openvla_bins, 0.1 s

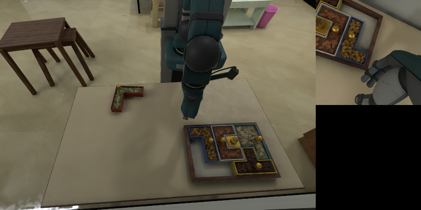R 123 0 532, 23 -2 97, -29 95 8, 24, tips 15 27 124, 24 66 125, 6 67 125. Base. Camera 1346, -1 -56 -83

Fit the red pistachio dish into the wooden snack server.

108 121 134 129 148 156 64 128 128 128 128 128 128 128 128 128 128 128 128
